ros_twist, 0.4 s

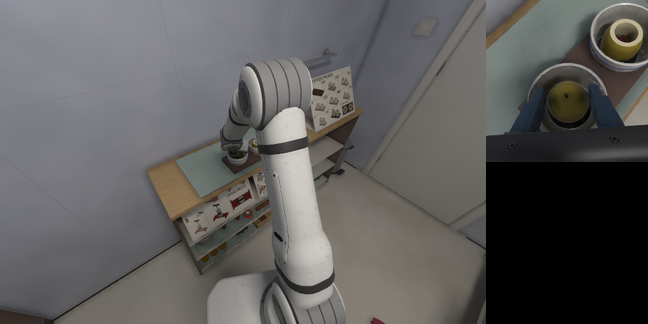R 671 54 897, 60 -18 -78, -30 -95 -1, 51. Camera 4 137 1472, 71 -11 -70, -16 -99 0

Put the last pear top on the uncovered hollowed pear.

twist: {linear: {x: 0.004, y: -0.006, z: 0.062}, angular: {x: 0.00, y: 0.00, z: 0.00}}
gripper: {position: 0.058}
